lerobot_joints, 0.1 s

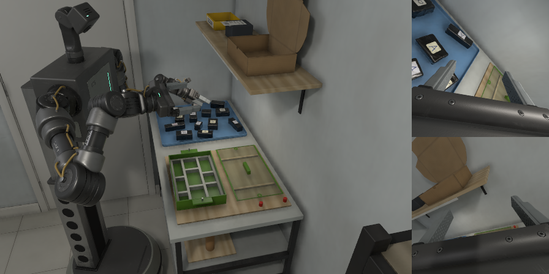R joints 73 55 -33 141 -61 -34 -41, 536 -200 1435, 84 53 -7, 50 -82 -27, 110. L joints -6 26 31 124 -55 -57 -78, 487 497 1052, 80 23 -55, 54 -66 52, 88. Torso joints 893. Base. Camera 719 -1170 1919, -11 83 -55, 99 13 0
{"right_j1.pos": 73.2, "right_j2.pos": 54.6, "right_j3.pos": -32.9, "right_j4.pos": 140.6, "right_j5.pos": -61.4, "right_j6.pos": -33.9, "right_j7.pos": -40.8, "right_grip.pos": 100, "left_j1.pos": -6.0, "left_j2.pos": 26.1, "left_j3.pos": 31.2, "left_j4.pos": 124.3, "left_j5.pos": -54.8, "left_j6.pos": -57.0, "left_j7.pos": -77.5, "left_grip.pos": 80, "t1.pos": 893.1, "forward.pos": 0.0, "left.pos": 0.0, "turn_left.pos": 0.0}

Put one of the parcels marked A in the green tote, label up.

{"right_j1.pos": 73.2, "right_j2.pos": 54.6, "right_j3.pos": -32.9, "right_j4.pos": 140.7, "right_j5.pos": -61.4, "right_j6.pos": -33.9, "right_j7.pos": -40.8, "right_grip.pos": 100, "left_j1.pos": -7.0, "left_j2.pos": 23.6, "left_j3.pos": 30.6, "left_j4.pos": 123.0, "left_j5.pos": -45.3, "left_j6.pos": -69.9, "left_j7.pos": -83.9, "left_grip.pos": 80, "t1.pos": 893.1, "forward.pos": 0.2, "left.pos": 0.0, "turn_left.pos": 0.0}
